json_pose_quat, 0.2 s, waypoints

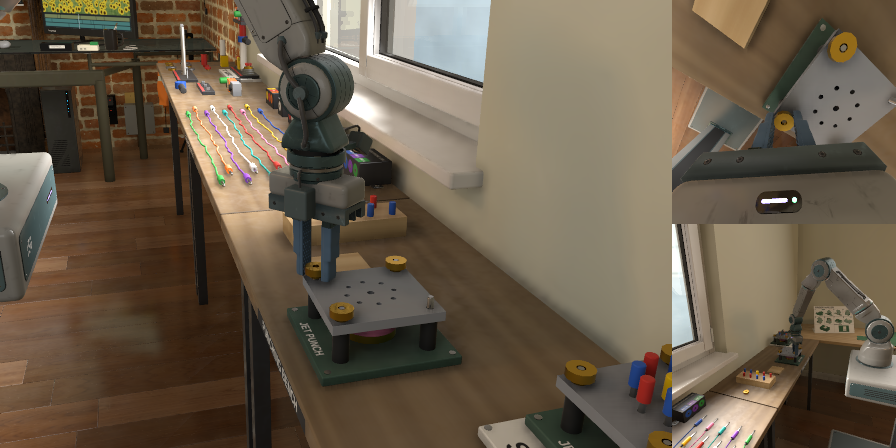R 510 -136 80, 0 -1 -100, 67 -74 1, 26. Base. Camera 327 -883 428, 25 90 -35, 96 -26 2
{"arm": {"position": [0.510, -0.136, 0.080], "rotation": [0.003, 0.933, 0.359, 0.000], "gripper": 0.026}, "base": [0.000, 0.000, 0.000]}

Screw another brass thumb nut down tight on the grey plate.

{"arm": {"position": [0.509, -0.135, 0.080], "rotation": [-0.001, 0.992, 0.123, 0.001], "gripper": 0.000}}
